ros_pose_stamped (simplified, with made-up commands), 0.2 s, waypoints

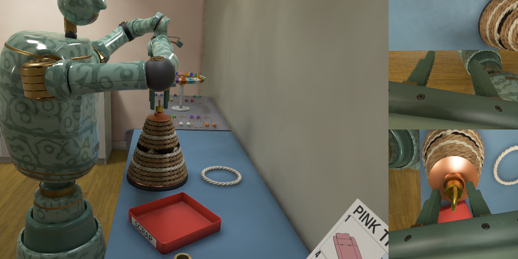R 374 44 291, 0 1 -100, 91 42 1, 42. L 357 282 369, 1 0 -100, -19 -98 -1, 58. Base. Camera 438 -1167 598, 6 95 -31, 100 -4 6
right_pose: {position: {x: 0.3740, y: 0.0443, z: 0.2905}, orientation: {x: -0.536, y: -0.844, z: -0.003, w: 0.000}}
right_gripper: {position: 0.0415}
left_pose: {position: {x: 0.3568, y: 0.2818, z: 0.3688}, orientation: {x: -0.996, y: 0.093, z: -0.003, w: 0.002}}
left_gripper: {position: 0.0577}
base: {forward: 0.0000, left: 0.0000, turn_left: 0.000}

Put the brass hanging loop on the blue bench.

right_pose: {position: {x: 0.3746, y: 0.0455, z: 0.2901}, orientation: {x: -0.712, y: -0.702, z: -0.003, w: 0.000}}
left_pose: {position: {x: 0.3568, y: 0.2820, z: 0.3687}, orientation: {x: -0.996, y: 0.093, z: -0.003, w: 0.002}}
base: {forward: -0.0001, left: 0.0000, turn_left: 0.000}
